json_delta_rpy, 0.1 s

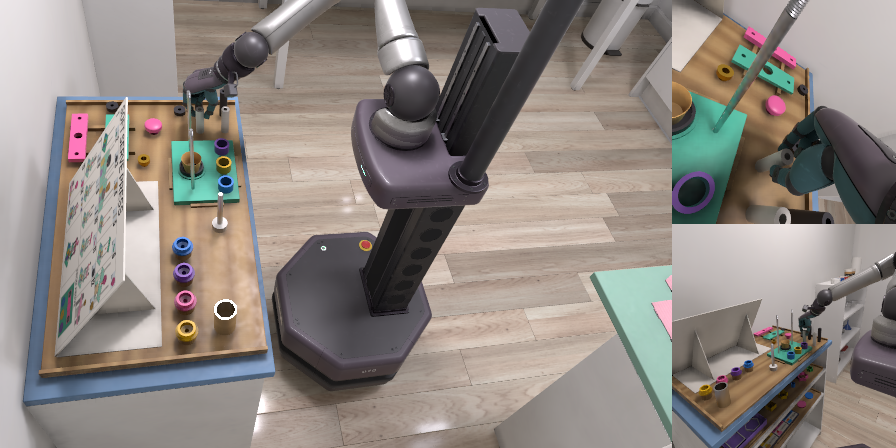R 494 -202 74, 0 -1 -100, 97 -26 0, 7, tips 15 31 124, 15 62 125, 6 43 74, -10 40 66, -22 39 60. Base. Camera 546 880 1116, -25 -55 -79, -97 19 17

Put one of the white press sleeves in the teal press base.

{"arm": {"position": {"x": 0.1, "y": 0.1, "z": 2.1}, "grip": 0.00, "thumb": {"thumb_x": -0.1, "thumb_y": 4.6, "thumb_z": -2.1}, "index": {"index_x": 0.7, "index_y": -4.3, "index_z": -2.1}}}
